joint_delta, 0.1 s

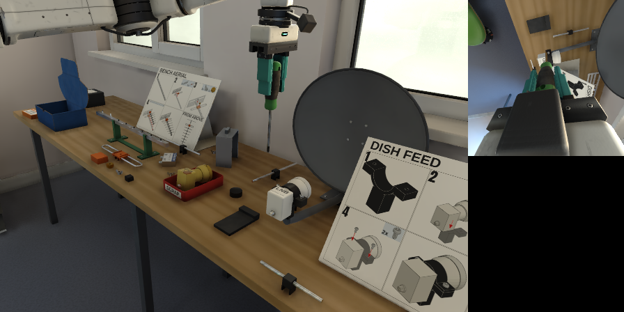R joints 9 93 75 58 -83 -104 -148, 796 -398 374, 2 1 -100, 99 -15 2, 33. Torso joints 391. Base. Camera 169 -772 526, 74 55 -39, 61 -79 2

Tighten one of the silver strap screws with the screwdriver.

R549509504410499507439467 B500500500
